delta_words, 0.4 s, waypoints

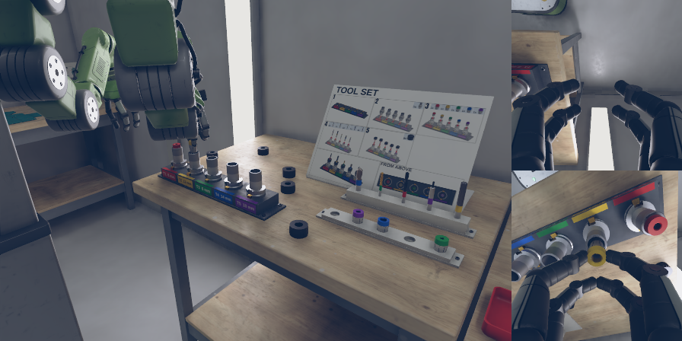R -181 284 957, 12 99 7, -48 0 88, 17, tips 19 -16 146, 18 17 146, -18 5 143, -18 -7 143. L -439 265 1089, 9 99 10, -75 0 67, 42, tips 18 29 146, 18 -29 146, -18 -29 147, -18 29 147. Base. Camera 425, -1 38 93, 100 4 0

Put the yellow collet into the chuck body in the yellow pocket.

R down 23 near 1 close 15t500514495i500481493m500492497r500508496 L right 0 tipaway 0 open 1t500500500i500500500m500500500r500500500 B500501500
